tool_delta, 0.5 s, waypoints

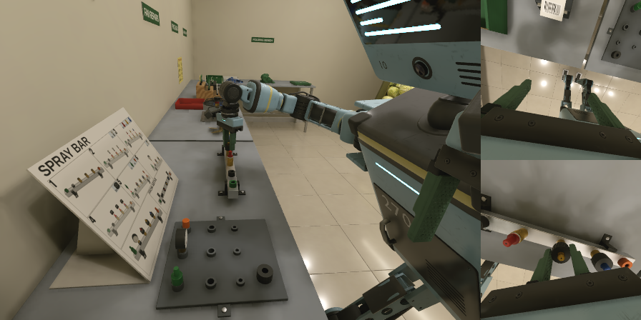R -31 349 879, 0 100 0, -59 0 81, 33. L 193 156 125, 0 100 0, -10 0 99, 110. Base. Camera 1303, 2 42 91, 100 -4 0

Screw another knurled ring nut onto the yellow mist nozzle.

R500500502500499625492 L500500500 B500500500
